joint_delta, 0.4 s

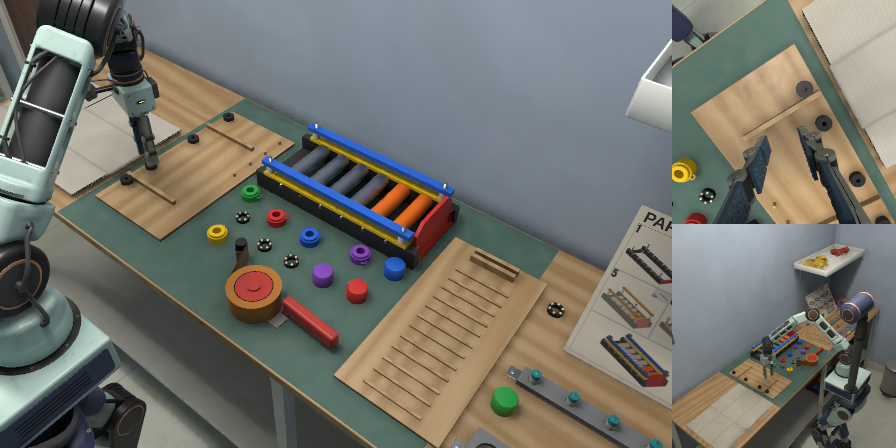R joints -7 43 37 92 -30 55 72, 478 292 116, 0 0 -100, 29 96 0, 40. Torso joints 370. Base. Camera -102 -668 924, 57 42 -70, 61 -79 2

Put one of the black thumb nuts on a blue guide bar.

R445554522499438475451500
